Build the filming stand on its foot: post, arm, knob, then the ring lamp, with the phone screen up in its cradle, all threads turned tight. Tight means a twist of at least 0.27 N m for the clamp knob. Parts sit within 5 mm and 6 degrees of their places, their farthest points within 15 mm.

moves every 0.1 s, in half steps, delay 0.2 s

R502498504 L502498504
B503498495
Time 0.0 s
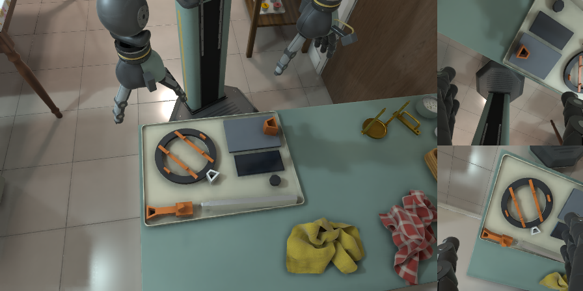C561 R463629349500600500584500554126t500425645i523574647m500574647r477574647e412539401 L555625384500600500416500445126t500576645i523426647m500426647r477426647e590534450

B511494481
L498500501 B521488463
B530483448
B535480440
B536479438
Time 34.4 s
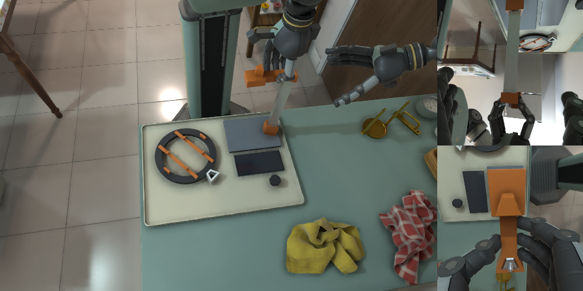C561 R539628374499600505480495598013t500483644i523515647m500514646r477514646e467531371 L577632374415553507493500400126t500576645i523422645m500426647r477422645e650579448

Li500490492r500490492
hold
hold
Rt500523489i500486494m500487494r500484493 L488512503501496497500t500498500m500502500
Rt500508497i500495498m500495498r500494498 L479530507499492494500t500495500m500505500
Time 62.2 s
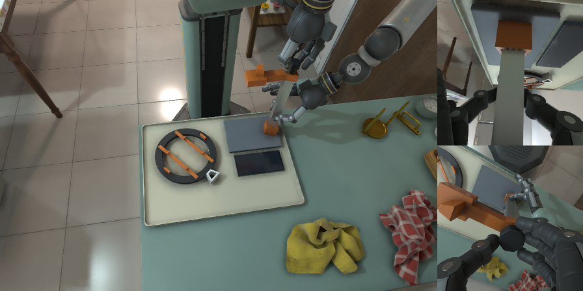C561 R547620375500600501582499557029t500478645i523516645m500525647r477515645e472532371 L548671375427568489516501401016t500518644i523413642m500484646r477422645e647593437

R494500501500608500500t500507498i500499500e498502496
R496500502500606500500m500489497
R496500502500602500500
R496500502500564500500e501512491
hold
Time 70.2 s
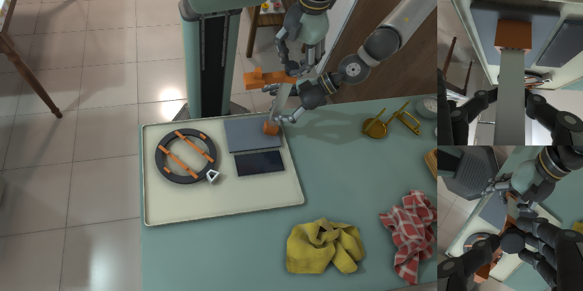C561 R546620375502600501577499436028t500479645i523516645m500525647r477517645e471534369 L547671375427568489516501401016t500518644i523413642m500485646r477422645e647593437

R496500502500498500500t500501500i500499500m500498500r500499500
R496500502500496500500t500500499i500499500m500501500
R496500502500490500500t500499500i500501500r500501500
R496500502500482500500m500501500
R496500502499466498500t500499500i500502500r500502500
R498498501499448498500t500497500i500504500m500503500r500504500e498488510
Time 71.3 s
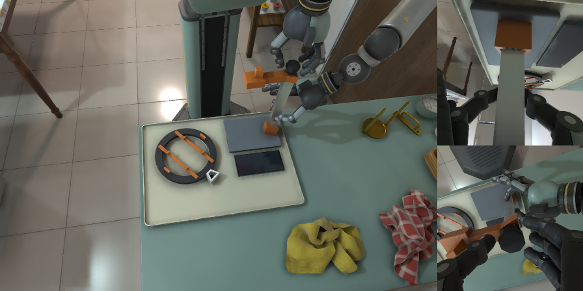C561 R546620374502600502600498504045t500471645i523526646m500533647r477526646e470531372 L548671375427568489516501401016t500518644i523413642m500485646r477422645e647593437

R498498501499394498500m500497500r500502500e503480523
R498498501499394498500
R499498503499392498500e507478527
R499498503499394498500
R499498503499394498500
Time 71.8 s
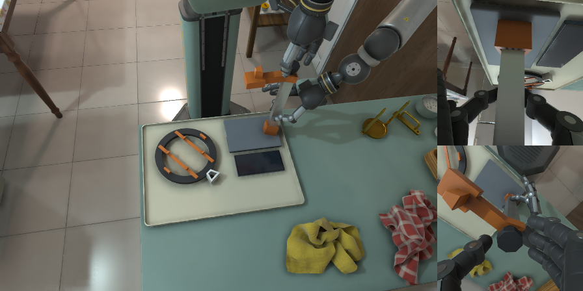C561 R547620374501600502551498586045t500468645i523530646m500531647r477530647e471525378 L547671375427568489516501401016t500518644i523413642m500485646r477422645e647593437

R496498502499394498500e508480529
R496498502499394498500
R497498503499396498500
R497500503499394498500e511484532
R497500503499394498500
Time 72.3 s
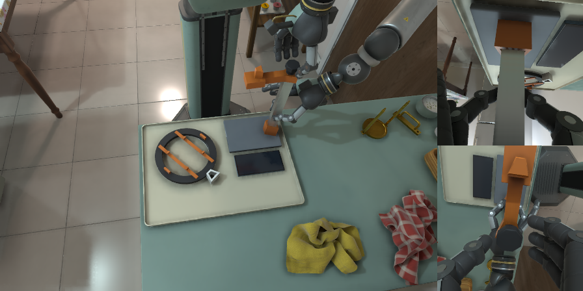C561 R547620374500600502455498589045t500468645i523530646m500531647r477530647e473519386 L547671375427568489516501401016t500518644i523413642m500485646r477422645e647593437

R497498503499394498500
R496498502499394498500e506492515
R496498502499394498500e503500501
R496498502499394498500e502500499
R496498502499394498500e500502496
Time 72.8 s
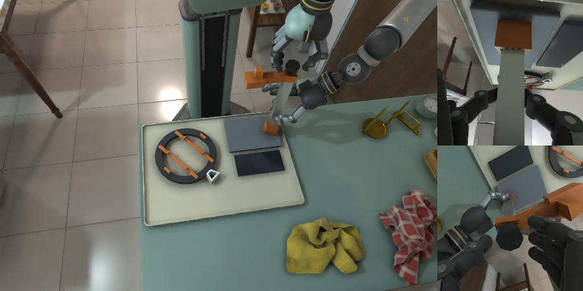C561 R547620375500600501401500511045t500468645i523530646m500531647r477530647e474515393 L548671375427568489516501401016t500518644i523413642m500485646r477422645e647593437

R496498502499394498500
R496498502499394498500e500502500
R496498502499394498500e499504492
R498500501501394497500e500502496
R497498499499394498500e502502495
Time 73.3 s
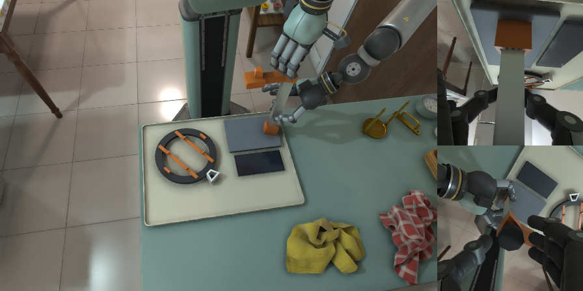C561 R547620375501600500437501422045t500468645i523530646m500531647r477530647e474515394 L548671375427568489516501401016t500518644i523413642m500485646r477422645e647593437

R496498502499400498500
R497498503500440500500
R497498503500478500500
hold
hold
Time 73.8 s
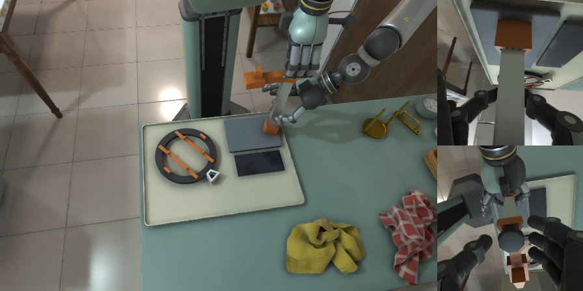C561 R547620374501600501509501400045t500468645i523530646m500531647r477530647e474514394 L547671375427568489516501401016t500518644i523413642m500485646r477422645e647593437

R496500502500502500500t500502500i500499500m500498500r500498500
R496500502500504500500t500506500i500495500m500495500r500495500
R496498502500508500500t500509500i500492500m500491500r500492500
R498498501500512500500t500505500i500494500m500495500r500495500
R499498503500524500500t500505500i500496500m500495500r500495500
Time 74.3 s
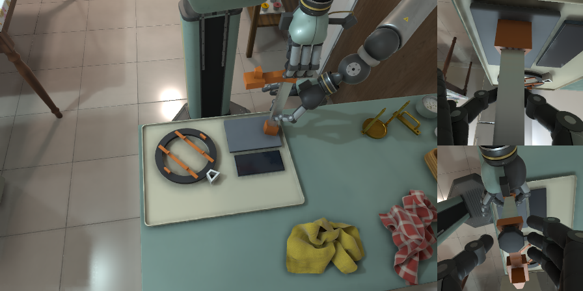C561 R547620374501600501508501400040t500471645i523528646m500528647r477528647e474514394 L548671375427568489516501401016t500518644i523413642m500485646r477422645e647593437

R497498503500542500500t500504500i500496500m500500499r500495500
R497498503500570500500t500512496i500495498m500493498r500494498
R498500501501596502500t500523490i500489496m500487496r500489496
R498500501501606502500t500529485i500486495m500481494r500487495
R498498501501608502500t500524489i500490497m500482495r500491497
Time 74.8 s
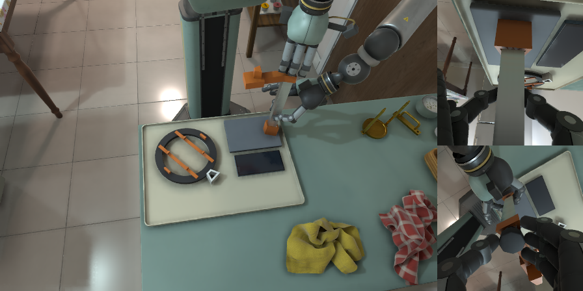C561 R547620374501600501465501406029t500479644i523520646m500525646r477519646e473516391 L547671375427568489516501401016t500518644i523413642m500485646r477422645e647593437

R496498500501608502500i500494499m500478494r500492498
R496498502501608502500t500519492i500499501r500493499
R496498502501606502500t500516494i500502502m500482496r500495499
R496498502501606502500t500513495i500503501m500484496r500496499e501520476
R496498502501606502500t500511496i500504501m500486497r500498499
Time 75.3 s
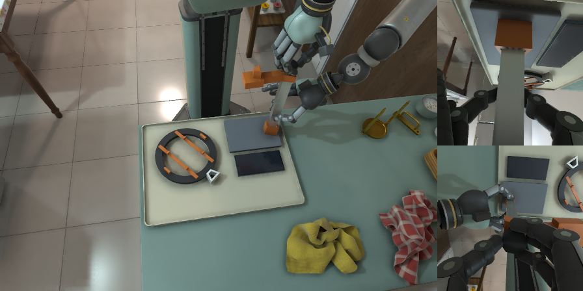C561 R547620374500600501402500480027t500482643i523509643m500526647r477515645e473522382 L547671375427568489516501401016t500518644i523413642m500484646r477422645e647593437

R496498502501608502500t500508497i500505501m500488497r500499499
R496498502501608502500t500506498i500505502m500489498r500501500
R498498501500606500500t500505498
R496498502500606500500m500486497e500522480
R496500502501608502500t500506498m500485496r500498500
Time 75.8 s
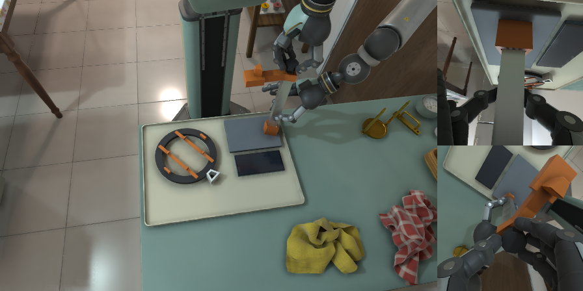C561 R547620374500600503432498573028t500481644i523515645m500527647r477516645e472528375 L548671376427568489516501401016t500518644i523413642m500484646r477422645e647593437

R496500502501608502500t500507498m500486497
R496500502501608502500r500499500e501506493
R496500502501608502500
R494500502499608503500t500507498m500490498e500500500
R494500502501606502500t500506498r500501500e501500502
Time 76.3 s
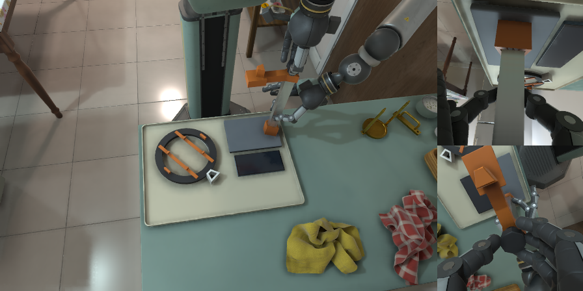C561 R546620374501600503526497597028t500480644i523516645m500525647r477515645e471532370 L548671375427568489516501401016t500518644i523413642m500484646r477422645e647593437

R497500503501608502500i500501500m500491498e502504499
R497500503501608502500t500505499e502502499
R496500502501608502500e503504497
R496500502501608502500m500488497e503498501
R496500502501608502500e502502499
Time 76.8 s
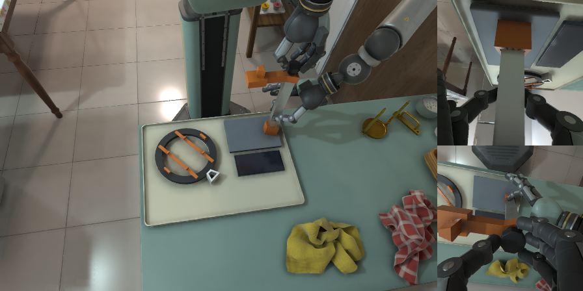C561 R546620374502600502595498530028t500480644i523516645m500525647r477516645e470533370 L548671375427568489516501401016t500518644i523413642m500485646r477422645e647593437

R496500502501608502500
R496500502501600502500m500491498r500501501e505512491
R498500501500562500500m500492498
R499500503500524500500t500505499i500501500
Rr500501500
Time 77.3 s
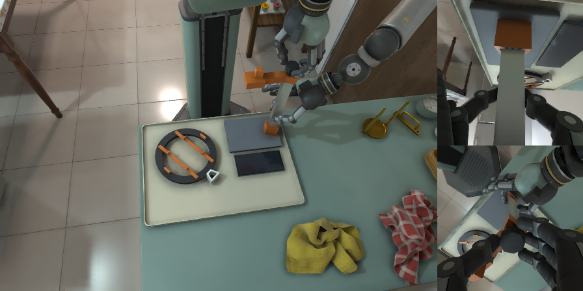C561 R546620374502600502580500440028t500479645i523517645m500525647r477517645e471534369 L548671375427568489516501401016t500518644i523413642m500485646r477422645e647593437

R496500502t500504499
Rt500503499m500494499
R496500502500498500500t500501500m500498500
R496500502500494500500t500499500m500501500
R498500501500488500500
R498500501499480498500t500499500i500501500m500501500r500501500
R496500502499466498500t500499500i500502500m500501500r500502500e499490509
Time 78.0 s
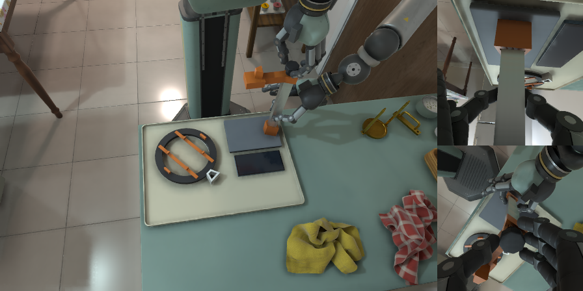C561 R546620374502600502578500437030t500478645i523518645m500525647r477518646e471534369 L547671375427568489516501401016t500518644i523413642m500485646r477422645e647593437

R496500502499448498500t500497500i500504500m500503500r500504500
R497498503499424498500t500492500i500508501m500506500r500508501
R496498502499404498500t500489499i500510501m500507499r500510501
R498498501499396498500t500492500i500509501m500504500e502478521
R498498501499394498500t500497499m500501499
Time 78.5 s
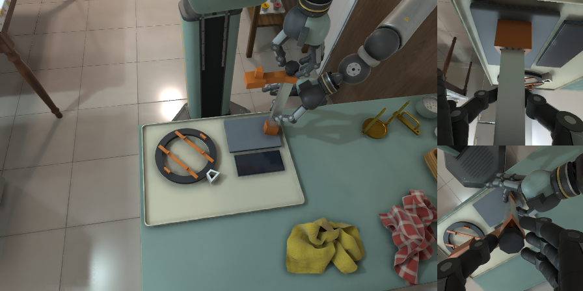C561 R546620374502600502597499474036t500474645i523521646m500528647r477521646e470532371 L548671375427568489516501401016t500518644i523413642m500485646r477422645e647593437

R497498503499394498500m500498500r500503500
R497498503499394498500t500501500e505480522
R498498501499394498500
R498498501498394496500e507478527
R498498501498394496500
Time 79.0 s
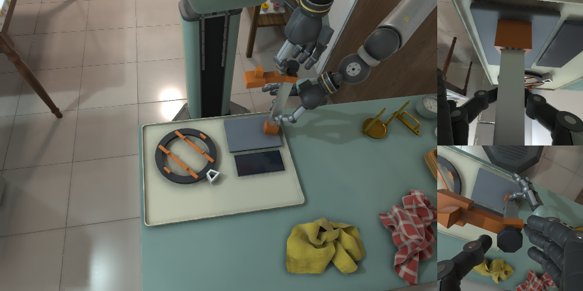C561 R546620374501600503574497567045t500468645i523530647m500531647r477530647e471526377 L548671375427568489516501401016t500518644i523413642m500485646r477422645e647593437

R497498503499392498500
R497498503499394498500e510482528
R498498501499394498500
R496498502499394498500
R497498503498394496500e509482531
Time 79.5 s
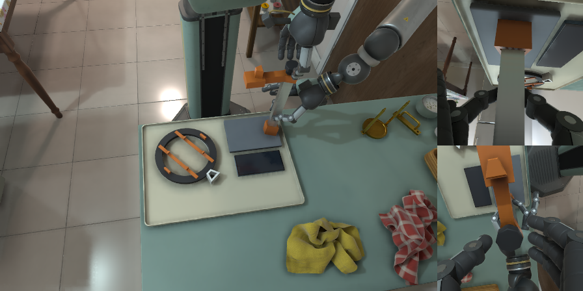C561 R547620374501600502483498599044t500468645i523530647m500530647r477530647e472520384 L547671375427568489516501401016t500518644i523413642m500485646r477422645e647593437

R497500503498392496500
R496498502499394498500
R496498502499396498500e505496511
R496498502499394498500e500500500
R496498502501392497500e500502496
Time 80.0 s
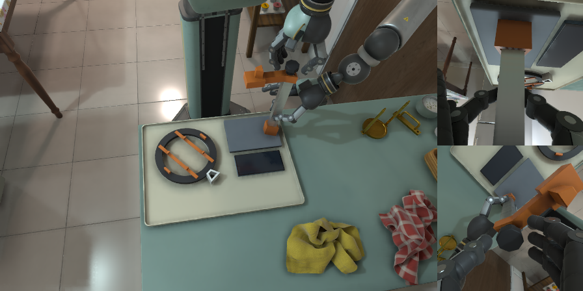C561 R547620374500600501408500539044t500468645i523530647m500530647r477530647e474515393 L547671375427568489516501401016t500518644i523413642m500485646r477422645e647593437

R496498502501392497500e500502496
R496498502498394496500e500504496
R496498502498402496500e502502499
R496498502499438498500
hold
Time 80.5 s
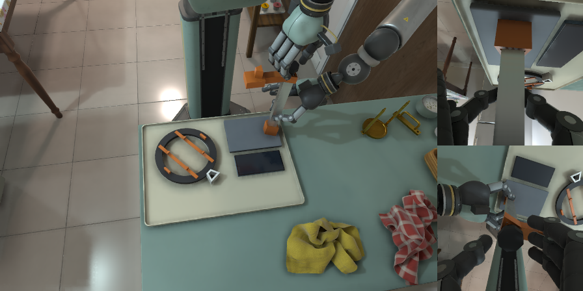C561 R546620374501600501418501443044t500468645i523530647m500530647r477530647e474515393 L547671375427568489516501401016t500518644i523413642m500485646r477422645e647593437

hold
R498498501500500500500
hold
hold
R496500502500502500500t500502500i500498500m500498500r500498500 Lt500485494i500497498m500521491r500499499
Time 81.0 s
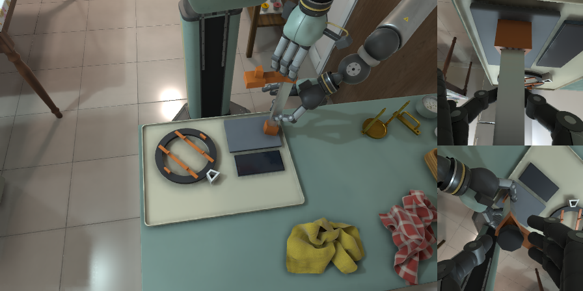C561 R546620374501600501437502423044t500468645i523530647m500530647r477530647e474515393 L548671375427568489516501401016t500518644i523413642m500485646r477422645e647593437

R496500502500504500500t500505500i500495500m500494500r500495500 Lt500475488m500535481r500497499
R496498502500506500500t500509500i500491500m500491500r500491500 Lt500470483m500542473r500498499
Rt500511500i500489500m500489500r500489500 Lt500470483m500542472r500499500
R497498503500504500500t500506500i500496500m500496500r500496500 Lt500470483i500499499m500542472r500502501
R497498503500506500500t500507498i500499499m500497499r500499499
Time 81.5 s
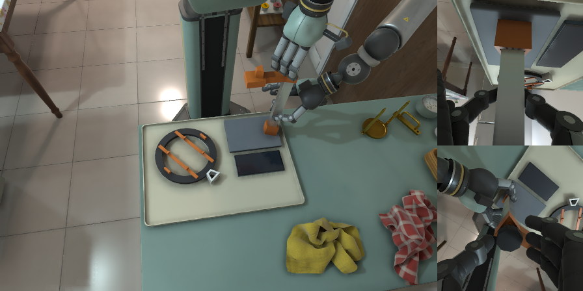C561 R546620374501600501435502424036t500472645i523526647m500526647r477526647e474515393 L548671375427568489516501401014t500517644i523412641m500485646r477420644e647593437

R498498501500508500500t500518492i500495497m500490496r500494497
R498500501500514500500t500529485i500488495m500483493r500488495
R498498501500528500500t500529485i500487495m500482493r500487495
R496498502500544500500t500528486i500488496m500476492r500488496
R496496500500572500500i500492498m500472490r500493498
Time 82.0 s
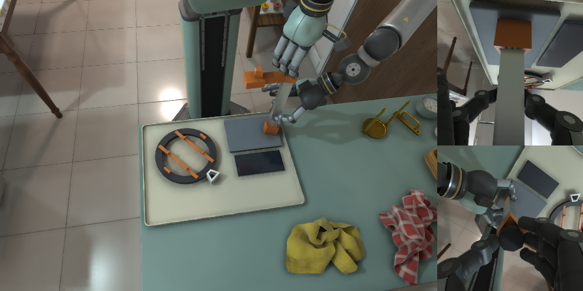C561 R547620374501600502429502429028t500479644i523516644m500525647r477516644e474515392 L547671375427568489516501401014t500517644i523415643m500486646r477422645e647593437

R496496500501598502500t500525488i500494499m500471490
R496498502501608502500t500526488i500494499m500470490
R496498502501610502500i500494498r500499500
R494498502501612502500t500526487r500498500e496520471
R494498502501612502500
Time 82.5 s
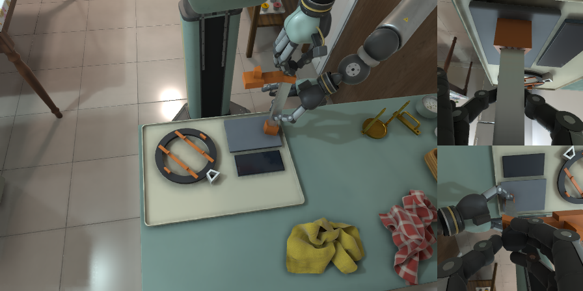C561 R547620374500600502400500493027t500482643i523510643m500526647r477506641e473519386 L547671375427568489516501401014t500517644i523416643m500485646r477422645e647593436

R495498504501610502500
R496498502501610502500t500527487i500494498m500468489r500498500
R496498502500610500500e498522475
R496498502500608500500
R497498503501610502500
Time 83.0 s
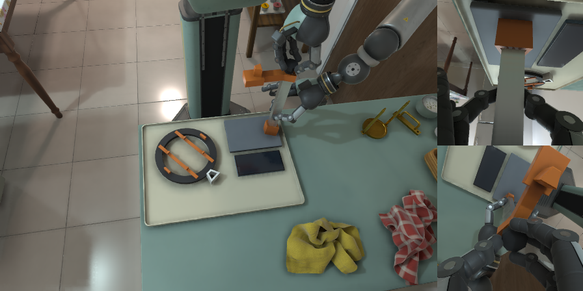C561 R547620374500600503444498583027t500483643i523509643m500527647r477504641e472525378 L547671376427568489516501401013t500516644i523416643m500485646r477422645e647593437

R496498502501610502500t500524488i500496498
R498498501499610503500t500522489i500497499r500501500e503520481
R498498501499612503500t500521490m500468489r500502501
R498498501499610503500t500520491i500498499e504510494
R496498502501602502500t500519491r500502501e503500501
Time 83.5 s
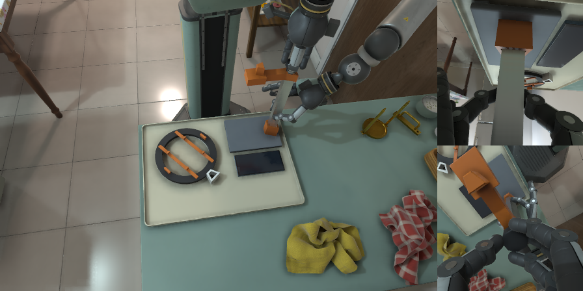C561 R546620374502600503542497591027t500484643i523508643m500528648r477503641e471531371 L548671376427568489516501401013t500516643i523416643m500485646r477422645e647593437

R494498502501566502500t500519492i500499500
hold
Rt500518492m500469489
hold
R498498501498510501500t500517493i500501500m500472491r500502501
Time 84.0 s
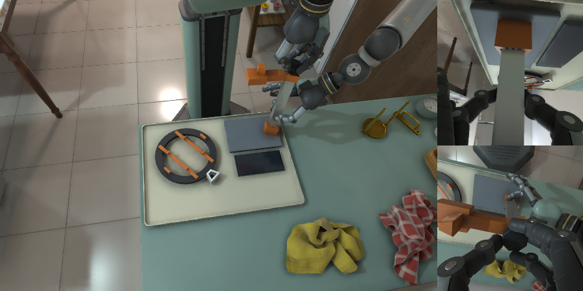C561 R546620374502600503590497543027t500483644i523507643m500528648r477505642e470533370 L548671375427568489516501401013t500516643i523416643m500485645r477422645e647593437

R498498501498542501500t500516493
R496500502501570502500m500471490r500503501e504498505
R496500502501552502500i500502501
hold
R498500501500506500500m500470490r500499500
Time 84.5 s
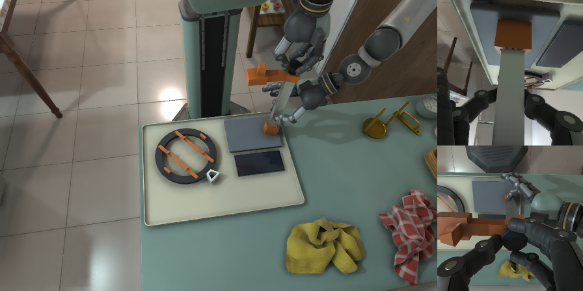C561 R546620374502600503598498518027t500483644i523507643m500528648r477506642e470533370 L548671375427568489516501401013t500516643i523416643m500485645r477422645e647593437

hold
Rt500512495i500502501m500477493r500499500 Lt500477489i500497498m500534481
Rt500504498i500501500m500492498r500501500 L497496503t500492497i500499499m500513495
R498498501500500500500t500499500m500501500 Lt500501500i500499500m500500501
R498500501500498500500r500502500 Lm500499500
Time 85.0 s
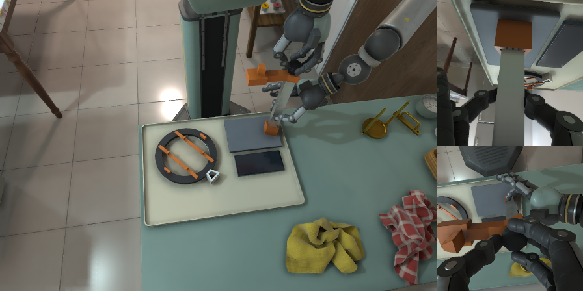C561 R546620374502600502599498510027t500483644i523506643m500528648r477507643e470532370 L548671375427568489516501401014t500517644i523416643m500485646r477422645e647593437

R496500502500498500500i500502500r500502500 L499496503i500498499
R496498502500496500500t500499500i500502500m500501500r500502500 Lt500500499m500499499
Rt500497500i500505501m500502500r500504501 L502496504t500502500i500496498m500496500r500496498
R499500503500496500500t500492500i500514502m500505499r500513502 L515484504t500507500i500492495m500491500r500489494
R499496503t500489500i500522503m500508498r500522503 L531470506t500513500i500493496m500488500r500486492
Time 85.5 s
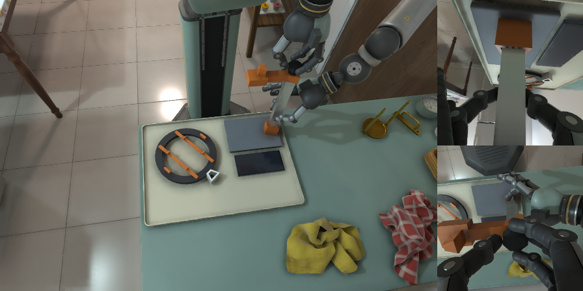C561 R546620374502600503599498513032t500481644i523507642m500531648r477509643e470532370 L548671375427568489516501401019t500520644i523415643m500483646r477422645e647593437

R497476503498498501500t500487500i500527503m500510498r500527503 L542458506499500498500t500517500i500489492m500487501r500486492
R496456500t500486501i500527502m500510499r500525502e495476519 L549452499500502496500t500519500i500493495m500488501r500488491e509468527
R490456482500508500500t500488501i500514501r500513501e489478515 L553450471500508489500t500514500i500492494m500488500r500490492e497458493
R480474458500518500500i500505500m500502500r500504500e486492504 L551454441501512482500t500511500i500493494m500488500r500493494e484454452
R467508432500528500500i500499500m500499500r500499500e480512484 L536468415501516476500t500510501m500487500r500494496e466452415
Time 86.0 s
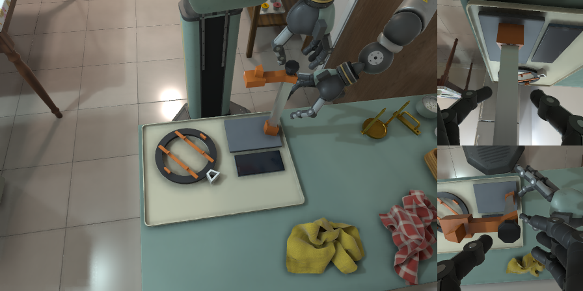C561 R546614374502600502599498514058t500467645i523537646m500542646r477537646e470530373 L559661375429569489515500401052t500537645i523404635m500468647r477404635e649588445

R457542419501536502500m500498500 L517486402501516471500t500510500m500487500
R449562422501538502500m500497500 L498502399499514468500t500512500i500496496m500488500
R445572432501538502500m500497500 L485514404498512466500t500512500m500488500
R443578442498536501500m500496500 L472526414498508466500t500513500m500488500r500499499
R439582448498532501500e465548465 L461534423496502465500t500513500i500497498m500488500r500498498
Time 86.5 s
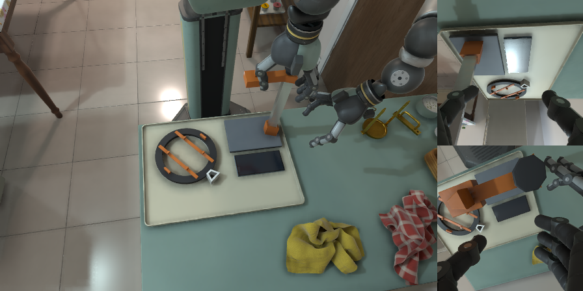C561 R536623354501600503599500484063t500461645i523538646m500542646r477538646e463534367 L565657351447585498501499400084t500552645i523401632m500450647r477399630e639576422

R437586455499532503500e464548467 L447544438495496463500t500512500m500488499
R435590460499530503500e463554468 L439554450497492462500t500513500i500496496m500488500
R435594465498528501500e461558469 L432562468498488464500t500511500i500498498m500488500
R433596470498526501500e458558472 L429568487498484466500t500507500m500492500
R432598479498524501500e457558477 L432568505498480470500t500504500
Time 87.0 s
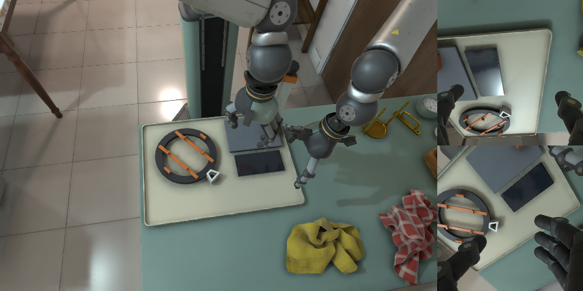C561 R519647341499600502589502455060t500461645i523538646m500538646r477538646e453547358 L554669332477597497501497400120t500570645i523398630m500432647r477399631e612572396

R435598486498522501500e464560481 L444562515498482475500
R440596493498520501500e467560484 L462554518499486483500
R449588498498516501500e475554487 L481540512501492491500
R463574500500510500500 L495522509500496496500
R479552502500506500500
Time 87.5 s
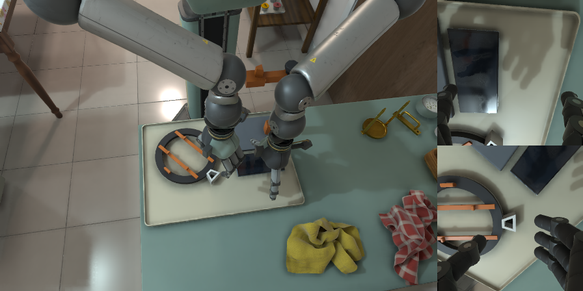C561 R502674336499600502578502437060t500461645i523538646m500538646r477538646e441563352 L539686334501600495515495401126t500575645i523397629m500426647r477399631e588580384

R493524503
R499504503
hold
hold
hold
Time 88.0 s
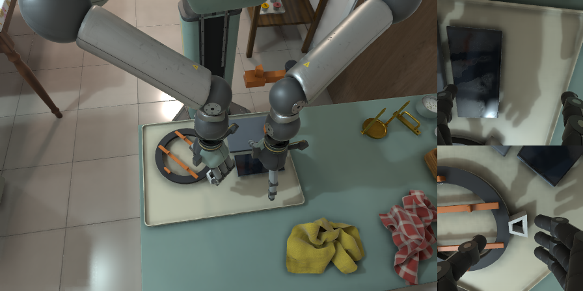C561 R497684335499600502575502434060t500461645i523538646m500538646r477538646e438571350 L539688334502600495516495401126t500575645i523397629m500426647r477399631e586582383

hold
R503498503
L503498503
R503498503
hold
L502498504
hold
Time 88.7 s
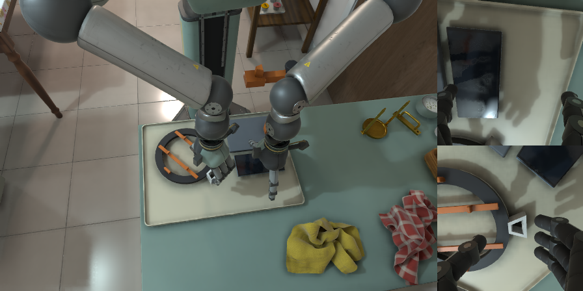C561 R498684336499600502575502434060t500461645i523538646m500538646r477538646e439571350 L539688334502600495516495401126t500575645i523397629m500426647r477399631e586582383

R501506502 L501504502
R501522502499500503500 L499520503
R500534500 L500530504
R502534499 L500526504501500502500
R501532502 L500516500
R502530504e507532495 L501508493
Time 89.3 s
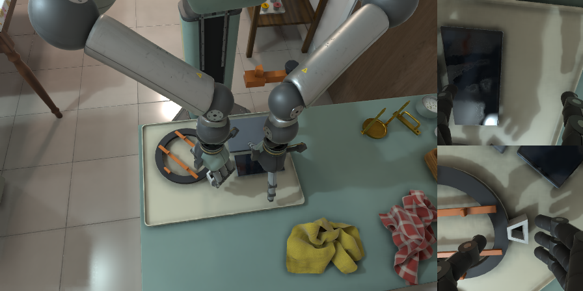C561 R498689335498600502575503434060t500461645i523538646m500538646r477538646e440573349 L539692334502600495516495401126t500575645i523397629m500426647r477399631e585584383

R500524504e498534496 L503502488
Re499522498 L503500486m500503501
L504498490
R503498501 L503498497m500505502
L501494502
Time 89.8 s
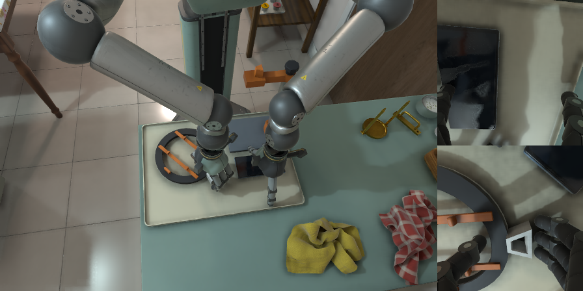C561 R498695335498600501575503434060t500461645i523538646m500538646r477538646e441580349 L540694331501600496516496401126t500575645i523397629m500423646r477399631e584586383

L501486502m500504502
L499484509
L497490523m500500499
L495494535503500501500
L496496541504500500500m500498499
